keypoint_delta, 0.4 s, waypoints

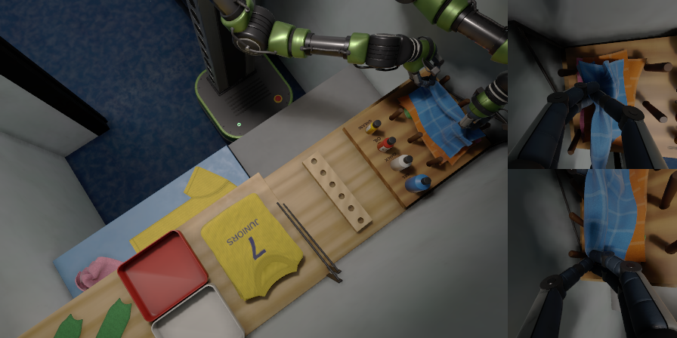R 507 926 444, 62 76 -21, -71 42 -56, 0, tips 0 -7 146, 12 4 147, -12 4 148. L 608 919 305, 26 96 -12, -88 18 -43, 0, tips 0 5 145, 12 1 146, -12 -5 147. Base. Camera 1376, 0 98 19, 100 0 0

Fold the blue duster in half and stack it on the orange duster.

R475478481504496505504497505t500524486i500483491m500480489 L483475490489500488489503488t500479488i500514492m500517491
